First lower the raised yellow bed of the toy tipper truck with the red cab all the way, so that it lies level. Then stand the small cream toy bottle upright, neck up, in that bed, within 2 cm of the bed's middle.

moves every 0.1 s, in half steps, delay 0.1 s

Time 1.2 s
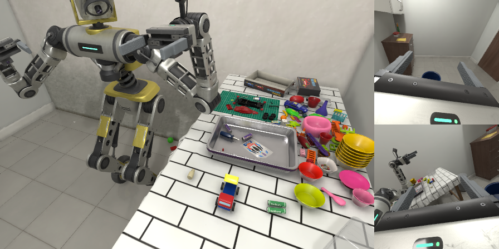C536 R362553412577507437437524426110e305610482 L473532363445507417418510556110e516597427

hold
L504510501509496503500
L510524502520488509500
L516538502529482513500
L520546503532480512500
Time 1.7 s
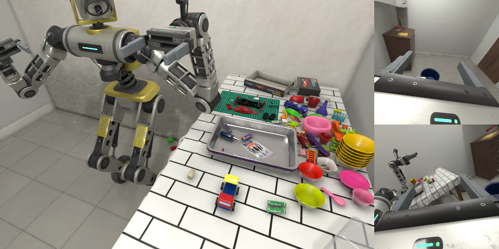C536 R362553412577507437437524426110e305610482 L475537363450515414413498550110e516597428

L522550504533482510500
L522552504533482510500
L522552504533480508500
L523550506534480506500
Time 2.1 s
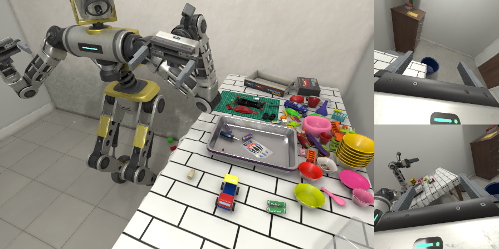C536 R362553412577507437437524426110e305610482 L480548364461532414408481535110e517598430

L523550506532480505500
L523552506533478503500
L523552506533478502500
L523550506532478501485e516484514
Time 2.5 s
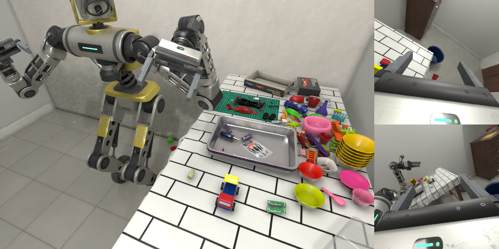C536 R362553412577507437437524426110e305610482 L485559365473551419405471514110e519597433

L523550506530476498500e519480518
L525550507529474496478e525474524
L525550507527472495500e528466527
L528550506526472492485e527466525
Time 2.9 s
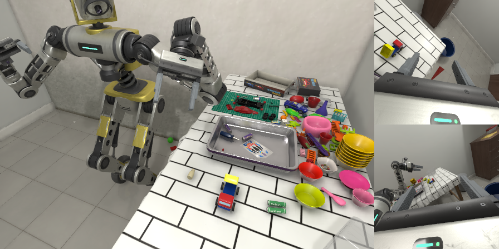C536 R362553412577507437437524426110e305610482 L490570367489568428405472489080e524591438

L528548506522470491500e518470515
L528546506521468490485e516470514
L528546506517468489500e514470514
L528546506515466488485
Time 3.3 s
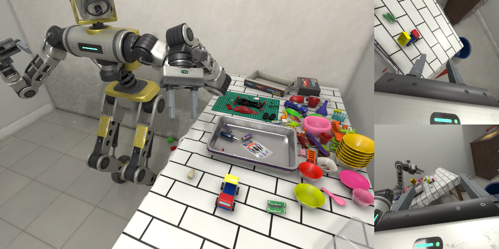C536 R362553412577507437437524426110e305610482 L496580368509579439409482463050e528585441

L528546506513466488500
L528542504509466486485
L528542504507464488500
L529542502504462489500
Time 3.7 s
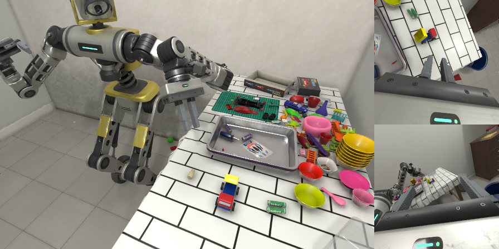C536 R362553412577507437437524426110e305610482 L502590369531581451420494440020e529582441

L532542501502462488500
L532542501502464490500
L530540500499464491500
L530538500499462491500
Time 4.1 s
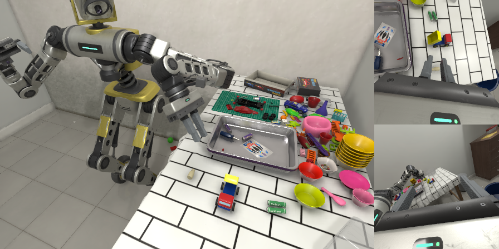C536 R362553412577507437437524426110e305610482 L509599370549579463440500420020e529578440

L528532499496462492500
L524526498496462494500
L515516499495472496500
L506506500
